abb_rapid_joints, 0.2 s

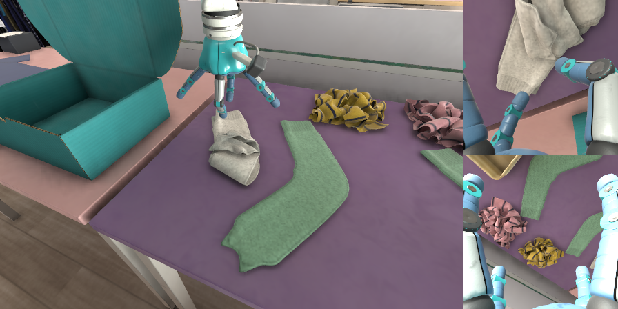R joints 78 66 -44 89 95 -115 -48, 476 -345 1174, 0 0 -100, 0 100 0, 126, tips 0 -73 123, 72 0 123, 0 72 123, -72 0 123. L joints 66 43 -69 93 70 -83 73, 492 179 897, 10 1 -100, -98 -18 -10, 42, tips 0 28 123, 96 0 108, 0 -28 123, -96 0 109. Torso joints 491. Base. Head 22 42. Camera 154 31 1091, 69 28 -67, 37 -93 0
T_ROB_R: MoveAbsJ [77.9,65.9,-43.7,89.5,94.8,-115.4,-48.1], vmax, fine, tool0;
T_ROB_R: g_MoveTo 126.1;
T_ROB_R: Set_thumb [0.0,-72.6,123.2];
T_ROB_R: Set_index [72.4,0.0,123.3];
T_ROB_R: Set_middle [0.0,72.4,123.3];
T_ROB_R: Set_ring [-72.4,0.0,123.3];
T_ROB_L: MoveAbsJ [65.9,42.5,-69.3,93.3,70.4,-83.0,73.4], vmax, fine, tool0;
T_ROB_L: g_MoveTo 42.1;
T_ROB_L: Set_thumb [0.0,27.9,123.2];
T_ROB_L: Set_index [96.3,0.0,108.4];
T_ROB_L: Set_middle [0.0,-27.6,123.4];
T_ROB_L: Set_ring [-95.7,0.0,108.8];
Set_torso [491.2];
Set_base [0.0,0.0,0.0];
Set_head [21.9,41.9];

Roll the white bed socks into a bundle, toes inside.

T_ROB_R: MoveAbsJ [78.0,66.0,-43.7,89.4,94.9,-115.5,-48.0], vmax, fine, tool0;
T_ROB_R: Set_index [72.3,0.0,123.3];
T_ROB_R: Set_middle [0.0,72.3,123.3];
T_ROB_R: Set_ring [-72.3,0.0,123.3];
T_ROB_L: MoveAbsJ [65.0,44.1,-72.3,105.1,65.5,-82.0,77.3], vmax, fine, tool0;
T_ROB_L: g_MoveTo 42.2;
T_ROB_L: Set_thumb [0.0,27.6,123.3];
T_ROB_L: Set_middle [0.0,-27.8,123.4];
T_ROB_L: Set_ring [-96.0,0.0,108.5];
Set_torso [490.1];
